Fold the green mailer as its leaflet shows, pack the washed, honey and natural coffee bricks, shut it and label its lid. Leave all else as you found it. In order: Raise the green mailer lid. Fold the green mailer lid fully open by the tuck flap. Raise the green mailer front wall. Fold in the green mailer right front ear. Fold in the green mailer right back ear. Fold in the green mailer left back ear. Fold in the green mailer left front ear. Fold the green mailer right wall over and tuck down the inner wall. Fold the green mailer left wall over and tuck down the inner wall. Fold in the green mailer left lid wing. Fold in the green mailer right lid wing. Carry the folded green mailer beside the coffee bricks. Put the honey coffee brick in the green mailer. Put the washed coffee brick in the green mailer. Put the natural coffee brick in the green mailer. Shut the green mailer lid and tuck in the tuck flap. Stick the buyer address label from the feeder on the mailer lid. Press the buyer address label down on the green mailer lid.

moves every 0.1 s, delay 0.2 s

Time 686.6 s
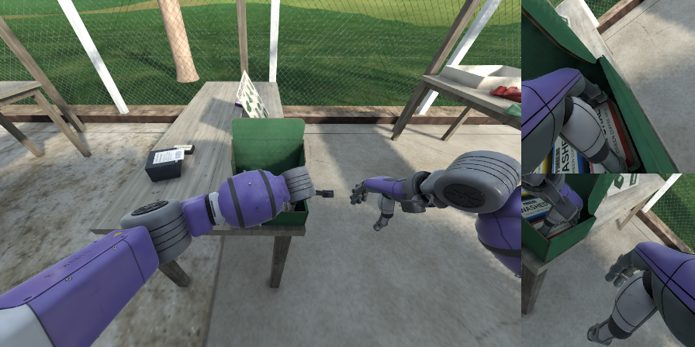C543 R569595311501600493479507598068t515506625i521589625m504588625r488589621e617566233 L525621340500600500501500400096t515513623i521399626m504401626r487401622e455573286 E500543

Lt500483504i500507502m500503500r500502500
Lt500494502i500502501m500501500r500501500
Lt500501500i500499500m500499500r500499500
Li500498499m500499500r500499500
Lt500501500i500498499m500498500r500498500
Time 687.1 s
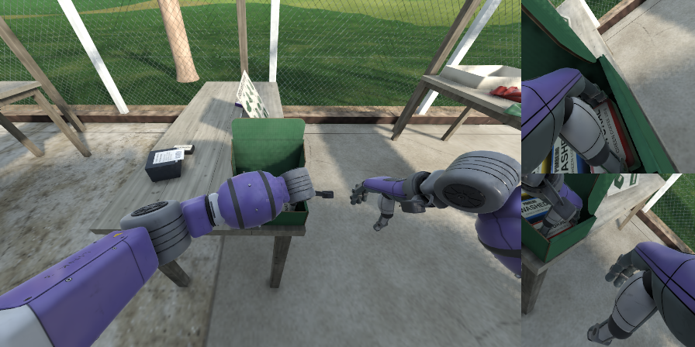C543 R569596311501600493479507598068t515506625i521589625m504588625r488589621e617566233 L525622340500600501501501400096t515514622i521399626m504401626r487401622e455573286 E500543

Lt500501500i500497499m500497500r500497500
Lt500503499i500494498m500494500r500493500
Lt501500500i501491496m500494499r500494499
Lt500498501i501494497r500495499
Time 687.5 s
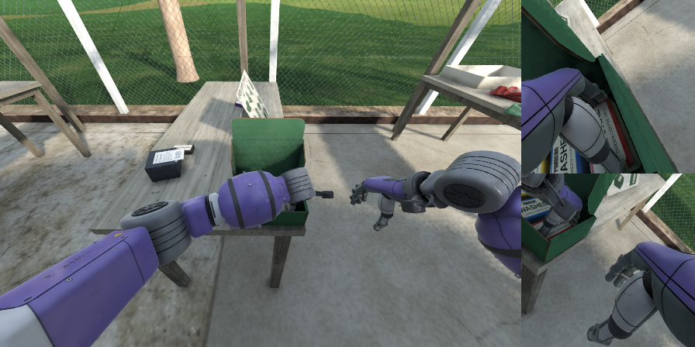C543 R569596311501600493479507598068t515506625i521589625m504588625r488589621e617566233 L525622340500600500501500400096t515517621i521396625m504398626r487398622e455573286 E500543

Lt500496501i500499499
Lt500497501i500501500
Lt500498501
Lt500498501
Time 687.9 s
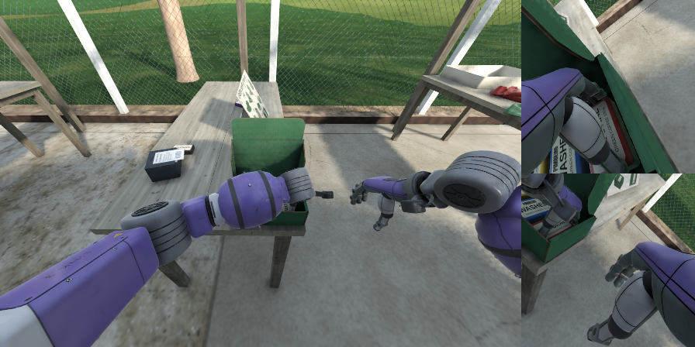C543 R569596311501600493479507598068t515506625i521589625m504588625r488589621e617566233 L525622340500600500501500400096t515515622i521394624m504393625r487392621e455573286 E500543

Li500497499
Lt500497501
L500498500t500496501i500496498
L499489500i500499499e498493504
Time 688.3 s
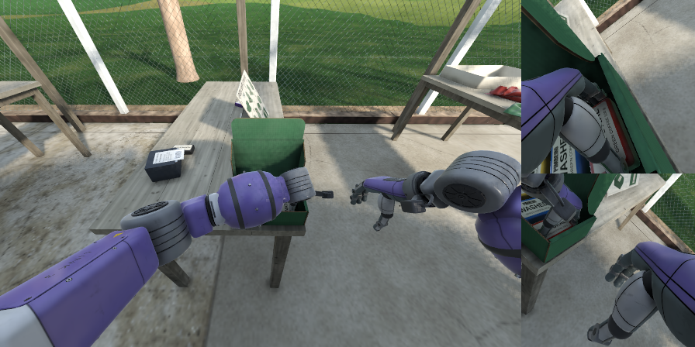C543 R569596311501600493479507598068t515506625i521589625m504588625r488589621e617566233 L525622340500600500501500400096t515515622i521395624m504393625r487392621e455573286 E500543

L499479501e497489507
L499470500t500501500e497487507
L498467497e496488507
L496463492499500500500e493487507
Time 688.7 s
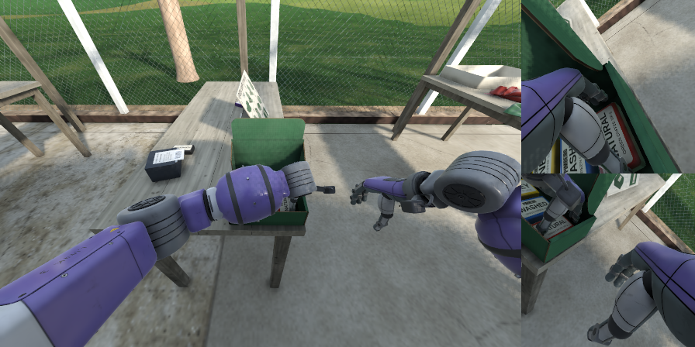C543 R569596311501600493479507598068t515506625i521589625m504588625r488589621e617566233 L525616340500600500501500400096t515511623i521397625m504393625r487392621e454571287 E500543

L492466484497501500500
L487475472494504500500
L480488462491506501500
L469496465491507501500
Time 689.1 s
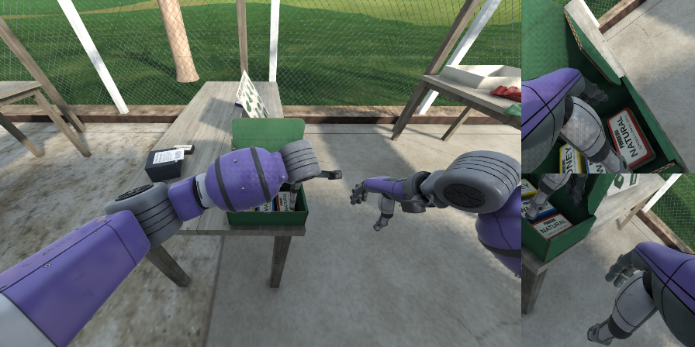C543 R569596311501600493479507598068t515506625i521589625m504588625r488589621e617566233 L522602335500600497499497400096t515513623i521397625m504393625r487392621e451566290 E500543

L460498476493507501500e459501492
L453500488495506501500e453498490
L450501496497505500500e451497486
L448501499498505500500
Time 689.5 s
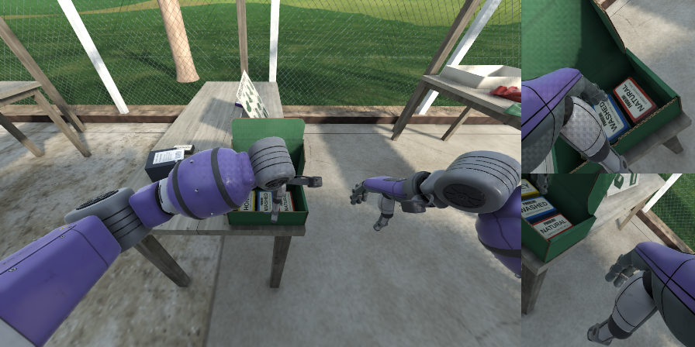C543 R569596311501600493479507598068t515506625i521589625m504588625r488589621e617566233 L508599322498599487490487401096t515513623i521397625m504393625r487392621e437567288 E500543

L447500500499505500500
L447500500499505501500
L447500500499505501500
L448500501499505500500e457486471
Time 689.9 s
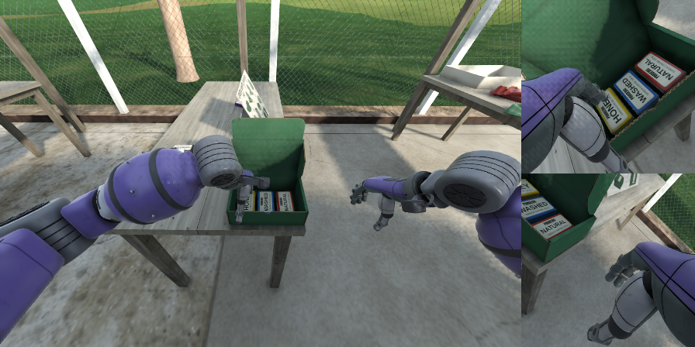C543 R569595311501600493479507598068t515506625i521589625m504588625r488589621e617566233 L486599321498599485482485403096t515513623i521397625m504393625r487392621e416566280 E500543

L450500500499505500500e461484471
L468499500500503500500
L489500500
hold
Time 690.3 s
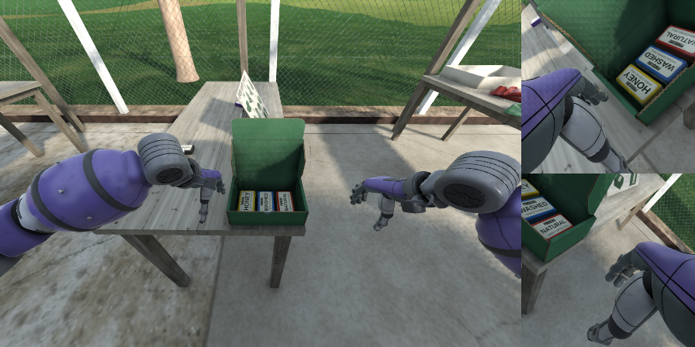C543 R569596311501600493479507598068t515506625i521589625m504588625r488589621e617566233 L465599322496599485476484404096t515513623i521397625m504393625r487392621e398561268 E500543

hold
R487489506504502500500t500502500i500497500m500497500r500497500 L499500502501507499500t500499500i500497499m500501500r501502501
R474477511507503501500t500508500i500492500m500492500r500491500 L497500504502515497500
R468471514509504501500t500511500i500488500m500488500r500488500 L495500506503519496500
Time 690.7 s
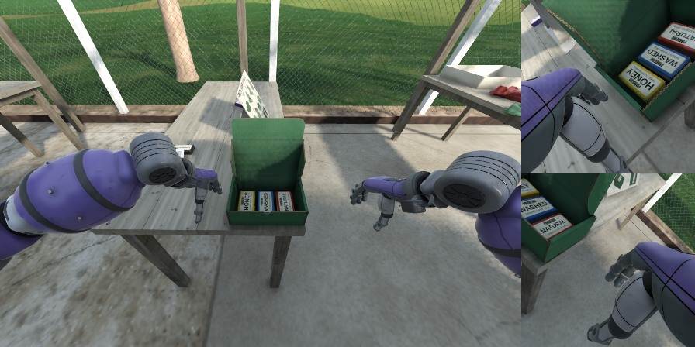C543 R568595311501600493479507598068t515506625i521589625m504588625r488589621e617566233 L464599322496599485474484405096t515513623i521397625m504393625r487392621e396560266 E500543

R468472514509504501500t500511500i500488500m500488500r500488500 L495500506503518496500
R469473514509504501500t500510500i500488500m500488500r500488500 L496499506503518496500
R469473514509504501500t500509500i500495500m500495500r500495500 L496499506503518496500
R468472515509504501500t500502500i500495500m500496500r500495500 L496499506503519495500
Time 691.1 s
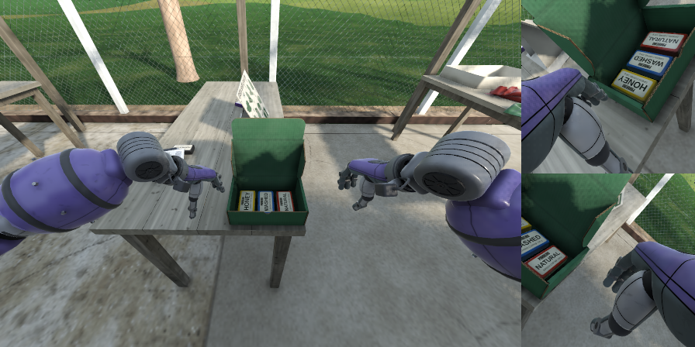C543 R555583317500600506485494599044t515516625i521576625m504576625r488577621e611571245 L463599324498599490449490414096t515512623i521395625m504394625r488394622e393558263 E500543

R468473514509504501500t500503500 L496500505503519495500
R468473514509504501500 L496500505503519496500
R469473514509503501500t500508498i500495499m500497499 L496499505503518496500
R469472514509503501500t500502500i500499500m500499500 L496499506504518496500
